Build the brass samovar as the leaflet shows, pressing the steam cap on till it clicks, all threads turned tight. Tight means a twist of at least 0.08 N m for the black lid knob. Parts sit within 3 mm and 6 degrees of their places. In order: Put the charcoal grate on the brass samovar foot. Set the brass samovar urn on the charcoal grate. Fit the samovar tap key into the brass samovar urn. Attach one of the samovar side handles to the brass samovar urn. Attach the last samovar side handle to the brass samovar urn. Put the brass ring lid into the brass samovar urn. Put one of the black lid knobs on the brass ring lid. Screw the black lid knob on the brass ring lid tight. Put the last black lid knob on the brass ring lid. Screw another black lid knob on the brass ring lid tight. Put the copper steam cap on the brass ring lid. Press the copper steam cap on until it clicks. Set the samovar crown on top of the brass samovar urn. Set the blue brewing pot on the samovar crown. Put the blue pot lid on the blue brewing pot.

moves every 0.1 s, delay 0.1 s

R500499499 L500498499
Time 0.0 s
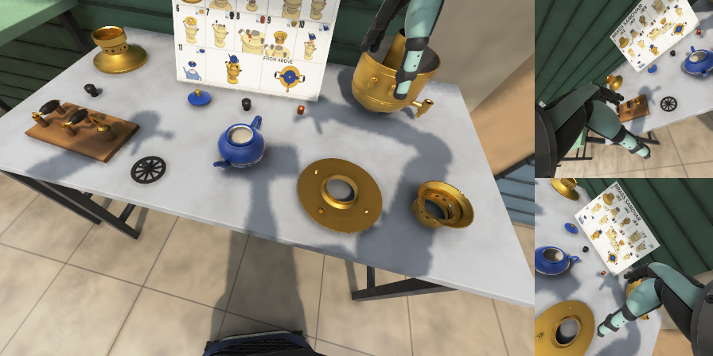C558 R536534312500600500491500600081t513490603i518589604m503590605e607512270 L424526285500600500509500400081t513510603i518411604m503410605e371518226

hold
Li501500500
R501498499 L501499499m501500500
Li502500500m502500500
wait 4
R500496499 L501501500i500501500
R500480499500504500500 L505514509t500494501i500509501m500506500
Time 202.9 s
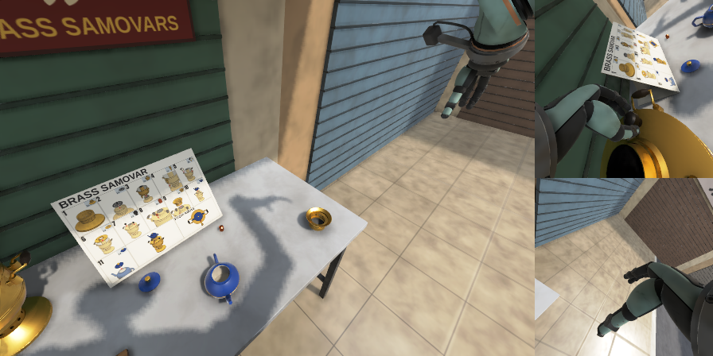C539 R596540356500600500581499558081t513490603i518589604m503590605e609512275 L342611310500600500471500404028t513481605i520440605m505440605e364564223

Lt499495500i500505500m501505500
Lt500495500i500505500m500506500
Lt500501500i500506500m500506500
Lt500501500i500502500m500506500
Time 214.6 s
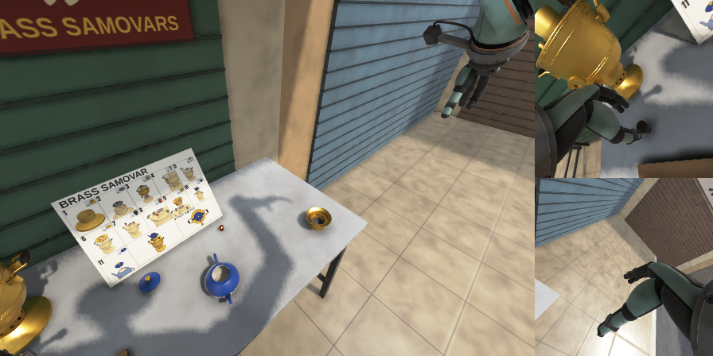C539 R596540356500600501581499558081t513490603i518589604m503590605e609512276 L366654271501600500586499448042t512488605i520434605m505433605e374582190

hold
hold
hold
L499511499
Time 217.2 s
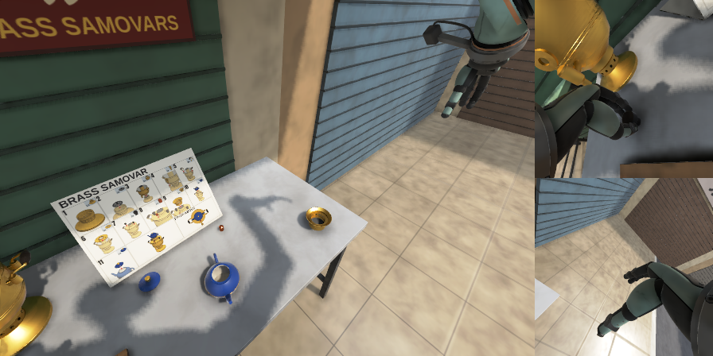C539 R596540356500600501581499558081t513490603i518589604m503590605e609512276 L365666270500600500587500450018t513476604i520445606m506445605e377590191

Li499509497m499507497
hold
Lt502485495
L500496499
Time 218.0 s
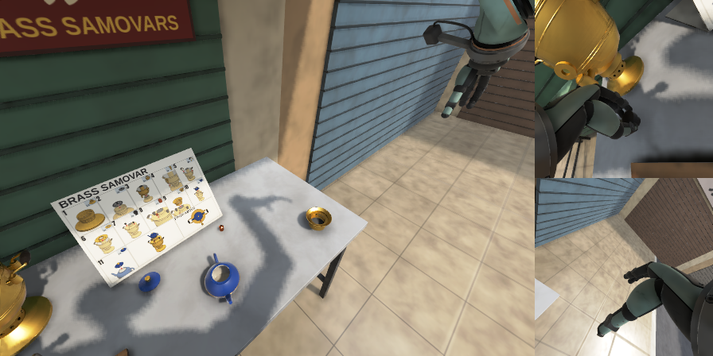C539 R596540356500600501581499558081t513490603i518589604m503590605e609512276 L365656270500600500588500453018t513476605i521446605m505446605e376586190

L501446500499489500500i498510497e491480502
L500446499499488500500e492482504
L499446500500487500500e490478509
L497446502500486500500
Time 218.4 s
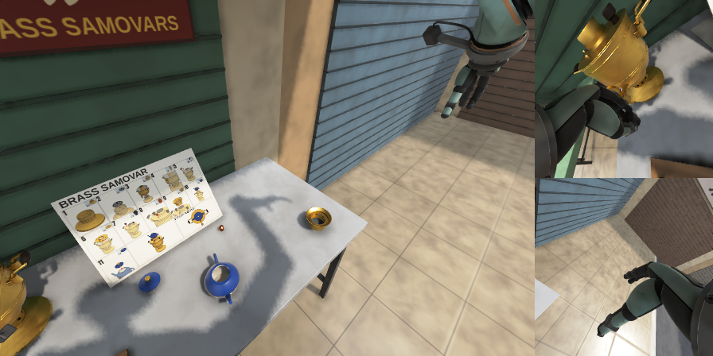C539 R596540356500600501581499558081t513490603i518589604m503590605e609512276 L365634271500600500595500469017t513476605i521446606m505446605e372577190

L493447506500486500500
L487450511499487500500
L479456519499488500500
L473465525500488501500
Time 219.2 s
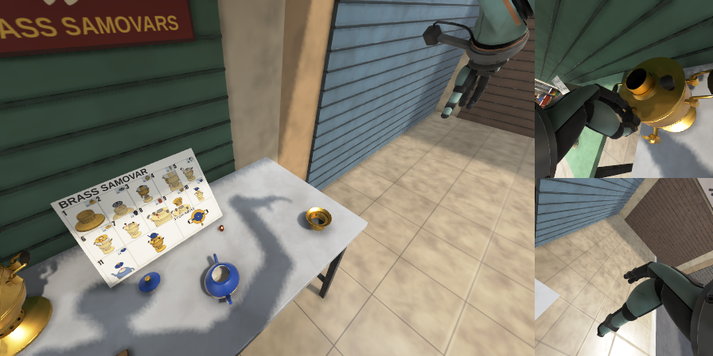C539 R596540356500600501581499558081t513490603i518589604m503590605e609512275 L348604286501600499600499502017t512476605i521446606m505446605e364553211

hold
hold
hold
hold
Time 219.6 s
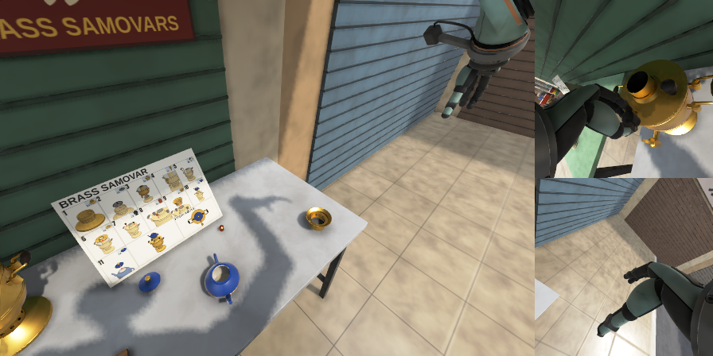C539 R596540356500600501581499558081t513490603i518589604m503590605e609512276 L348604286501600500600499502017t512476605i521446606m505446605e364552212

R501496499 L500496499e500491501
R501488498e499491499 L500488499e502468503
R501479496501500500500e498483498 L501480498e503452505
R501476497e496477498 L502476497e504451506
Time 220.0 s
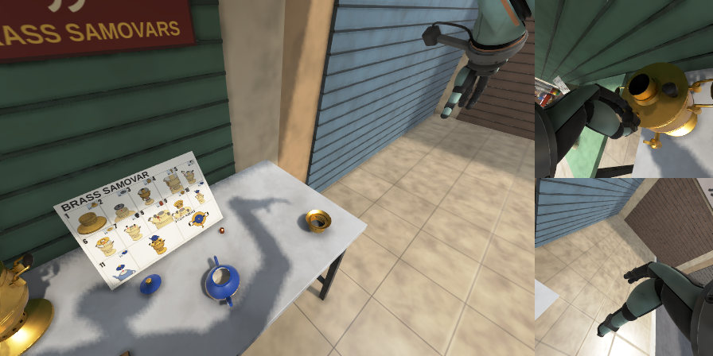C539 R596539356500600501581499558081t513490603i518589604m503590605e609512276 L348604287501600500600499502017t512476605i521446606m505446605e364548213

R500477499e495474499 L501475498e505451507
R500484500e496478500 L500482499e508444513
R500492501e497487501 L500490499e514442519
R501499501499500500500 Le512462515
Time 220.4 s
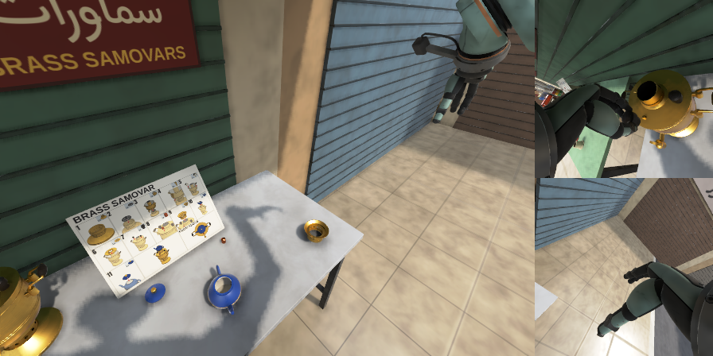C537 R596540361500600501581499558081t513490603i518589604m503590605e607513280 L347605292500600500600500502017t512476605i521446606m505446605e366537222

hold
hold
R500497498 L500498499500500500500
hold
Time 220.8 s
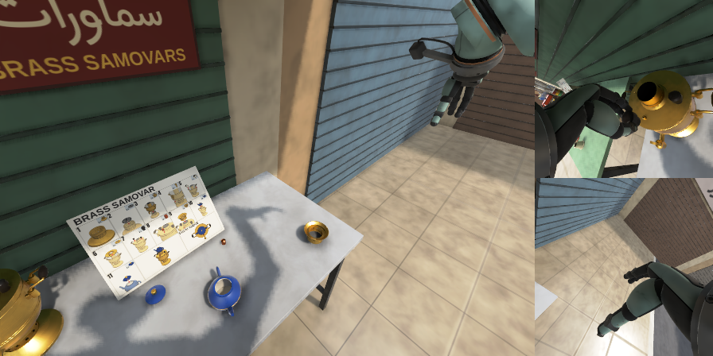C537 R596542361500600500581500558081t513490603i518589604m503590605e606512279 L347605292500600500600500502017t512476605i521446606m505446605e369527225

B496505500
B489515500
B481526500
B477532500
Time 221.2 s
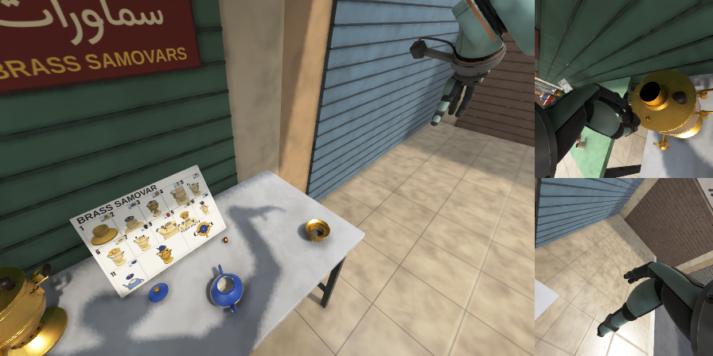C537 R595543361500600500581500558081t513490603i518589604m503590605e604512278 L346605291500600499600500502017t512476605i521446606m505446605e367527223

B478529500
B485519501
hold
hold
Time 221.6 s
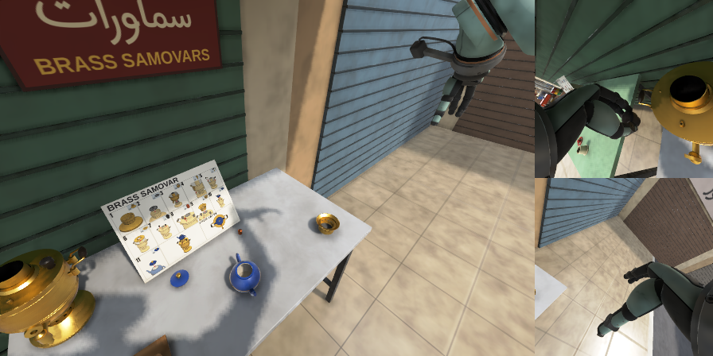C536 R596539362502600501581498558081t513490603i518589604m503590605e611512283 L348607293502600501600498502017t512476605i521446606m505446605e374528229

hold
hold
hold
hold
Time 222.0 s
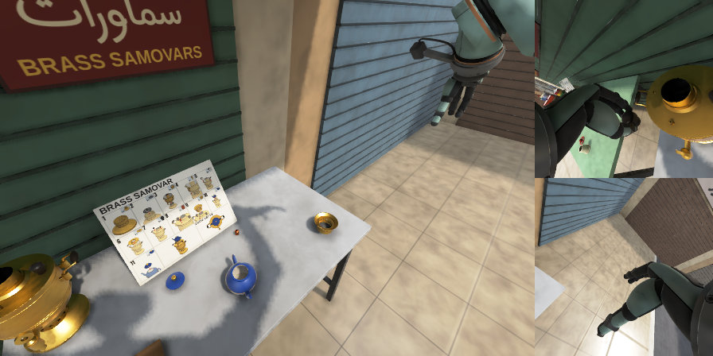C537 R595543361500600500581500558081t513490603i518589604m503590605e604512278 L346604291500600499600500502017t512476605i521446606m505446605e367527224

L495500493i498511497m501506498
hold
hold
hold
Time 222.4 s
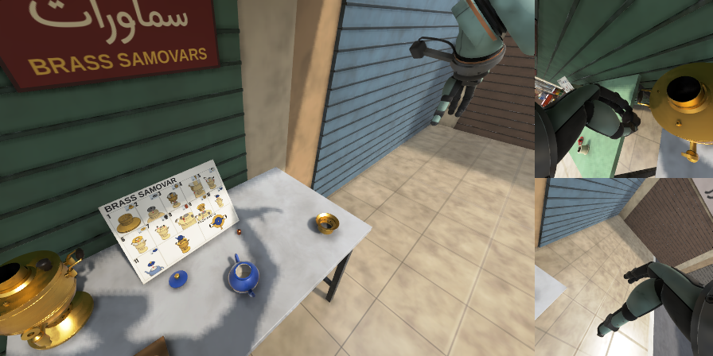C537 R596541361501600501581499558081t513490603i518589604m503590605e608512281 L347606292501600500600499502018t512476605i520446606m506445605e370528226

L502497500
L496497497501498501500e496508495
L489496495502495501500e492521490
L484496494502493501500e488536485
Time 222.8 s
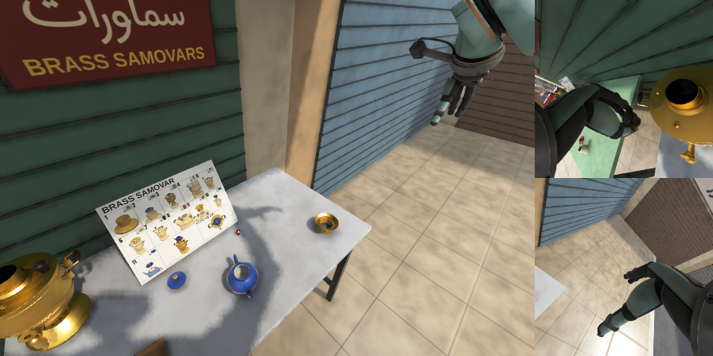C537 R596542361500600500581500558081t513490603i518589604m503590605e606512279 L345605292499600501600501505018t512476605i520446606m506445605e368529224

L484499496502492501500e487550487
L489503501501493500500e490557496
Re499500500 L496508506499494500500e495561505
L502510510498496500500e499556513
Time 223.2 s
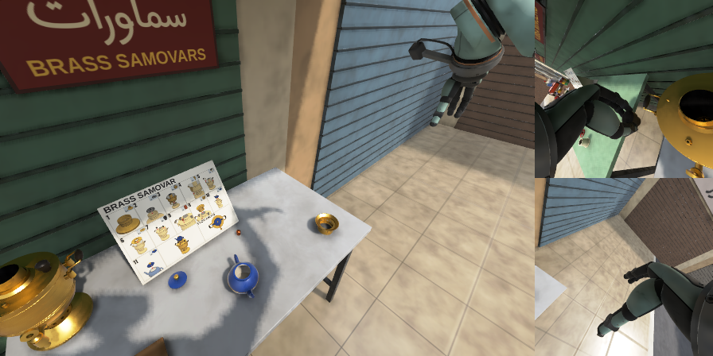C537 R596542362500600500581499558081t513490603i518589604m503590605e607512280 L340606292500600502599500516018t512476605i520446606m506445605e364549220

L505508511498498499500e503545515
L505504508e503527512
Le502511506
L502500498
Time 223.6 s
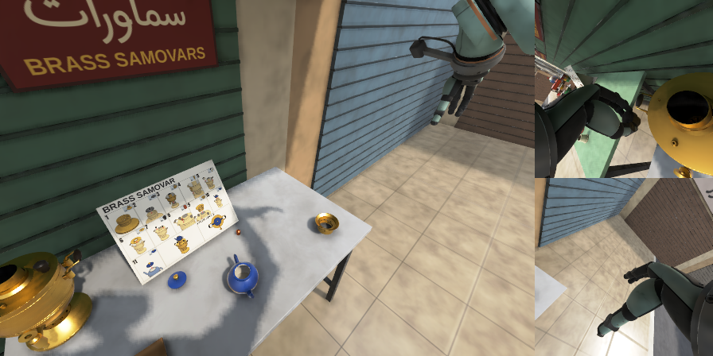C537 R596541361500600500581499558081t513490603i518589604m503590605e606511279 L341609296501600500598499518018t512476605i520446606m506445605e364568225

hold
hold
L490499510500492500500
L479501521500484500500
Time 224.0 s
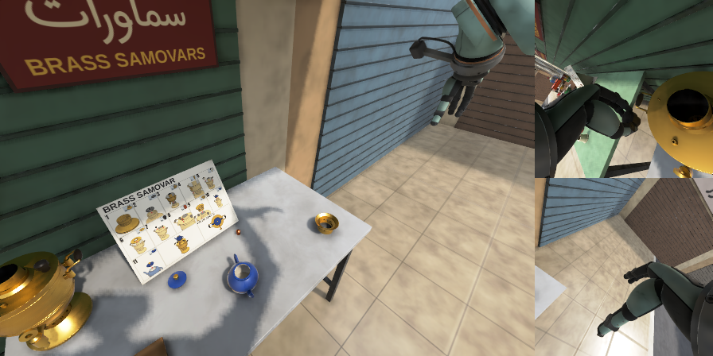C537 R596541361500600500581499558081t513490603i518589604m503590605e606512280 L341609296501600500598499518018t512476605i520446606m506445605e364569225

L476505525500480501500
L478509523500479501500
L486515515500484501500
R501498497 L495519506500491501500
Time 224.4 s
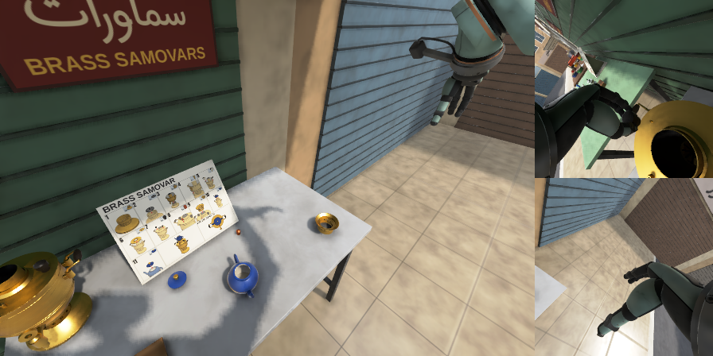C537 R596541361501600500581499558081t513490603i518589604m503590605e606512279 L331613307501600499588499548018t512476605i520446606m506445605e368573243

L499512501501496501500
hold
hold
hold
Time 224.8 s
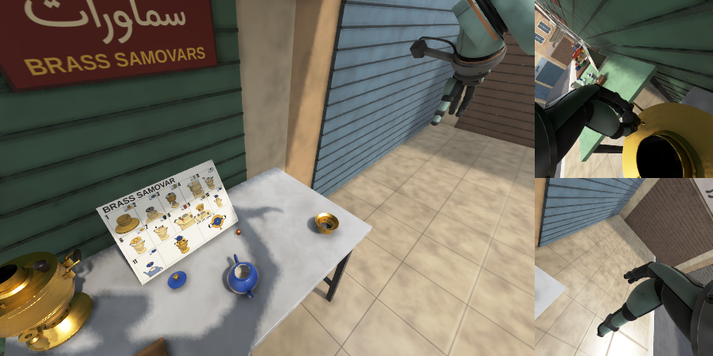C537 R596541361500600501581499558081t513490603i518589604m503590605e607512279 L330618308500600500585500552018t512476605i520446606m506445605e370576248

hold
hold
L500502499500499500500
L500505498
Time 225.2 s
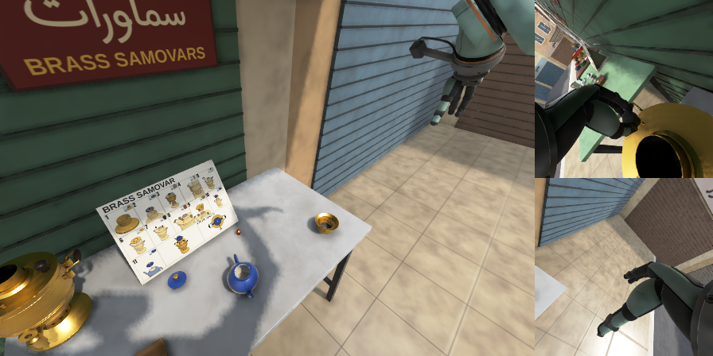C537 R596541361500600500581499558081t513490603i518589604m503590605e606512279 L330618308500600500585500553018t512476605i520446606m506445605e370576248

L500507498
L500508499
L500508499
L500508499
